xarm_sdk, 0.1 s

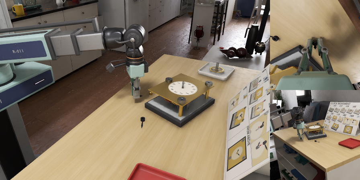R 613 216 37, 0 0 -100, -70 71 0, 15. Base. Camera 996 -444 489, -44 75 -50, 87 50 -1
arm.set_servo_cartesian([613.1, 215.8, 37.4, -179.9, -0.1, -135.6])
arm.set_gripper_position(131)
base.move(0.0, 0.0, 0.0)

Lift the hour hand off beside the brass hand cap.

arm.set_servo_cartesian([612.1, 215.7, 17.4, -179.9, 0.0, -135.6])
arm.set_gripper_position(0)
base.move(0.0, -0.2, 0.0)
